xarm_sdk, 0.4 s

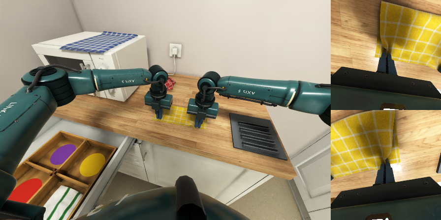R 489 -80 172, 0 0 -100, -14 -99 0, 3. L 519 99 172, 1 1 -100, -15 -99 -1, 3. Base. Head 8 42. Camera 112 12 585, 73 10 -67, 14 -99 0
right.set_servo_cartesian([489.3, -80.0, 172.1, -179.9, 0.0, -8.3])
right.set_gripper_position(22)
left.set_servo_cartesian([518.7, 98.7, 171.6, -179.6, -0.3, -8.6])
left.set_gripper_position(20)
base.move(0.0, 0.0, 0.0)
head.move(8.1, 42.1)

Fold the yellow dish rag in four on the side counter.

right.set_servo_cartesian([492.2, -82.0, 167.5, -179.9, 0.0, -7.3])
right.set_gripper_position(44)
left.set_servo_cartesian([512.7, 98.9, 167.6, -179.7, -0.2, -7.6])
left.set_gripper_position(45)
base.move(0.2, -0.2, 0.0)
head.move(8.2, 42.0)
